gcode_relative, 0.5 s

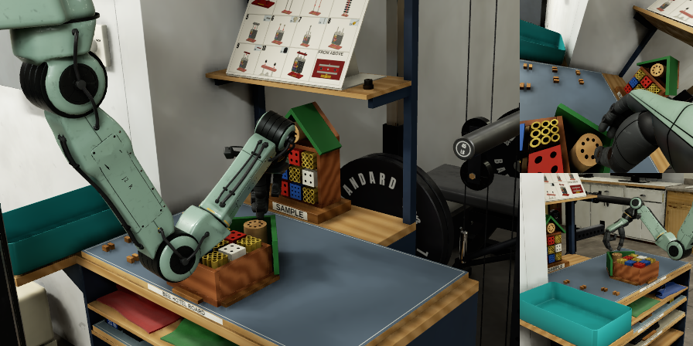R 501 284 853, -10 4 -99, 32 95 1, 25, tips 19 34 148, 31 78 150, 8 78 150, -13 48 79. Base. Camera 24 -1225 1473, 29 90 -32, 94 -32 -6

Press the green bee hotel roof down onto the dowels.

G91 G1 X20.3 Y-23.2 Z-6.9 A-1.4 B-4.8 C0.0 S23.9
M100 (thumb) 0.1 0.8 1.0
